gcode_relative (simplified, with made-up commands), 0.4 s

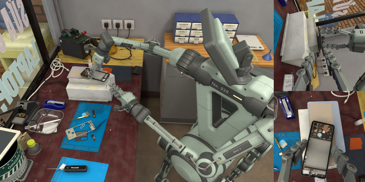R 329 -635 168, 18 -37 -91, -90 -43 0, 69. L 318 -491 138, -3 -100 0, 0 0 100, 27. Camera 790 231 910, -49 -55 -68, -75 66 0

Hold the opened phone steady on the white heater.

T1 G91 G1 X-10.9 Y22.5 Z-8.7 A0.1 B0.0 C-4.1 S59.6
